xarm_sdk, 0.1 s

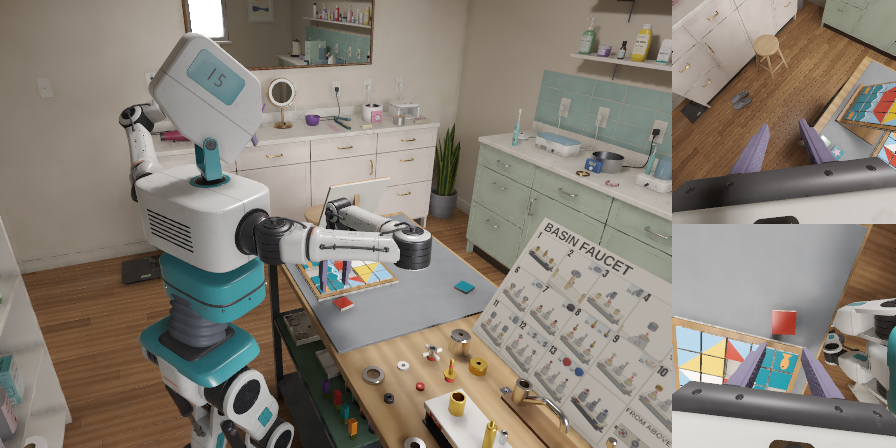R 316 -214 63, 4 9 -99, -91 42 0, 64. L 502 321 370, 48 13 -87, 26 -97 0, 55. Base. Camera -624 -900 850, 72 52 -45, 59 -81 1
right.set_servo_cartesian([315.9, -213.8, 62.9, 180.0, 5.7, -115.0])
right.set_gripper_position(426)
left.set_servo_cartesian([502.5, 320.5, 370.3, 180.0, -29.9, 14.9])
left.set_gripper_position(366)
base.move(0.0, 0.0, 0.0)

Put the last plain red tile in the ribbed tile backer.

right.set_servo_cartesian([306.9, -245.9, 58.2, 180.0, 1.1, -110.2])
left.set_servo_cartesian([502.5, 320.6, 370.2, 179.9, -29.8, 15.0])
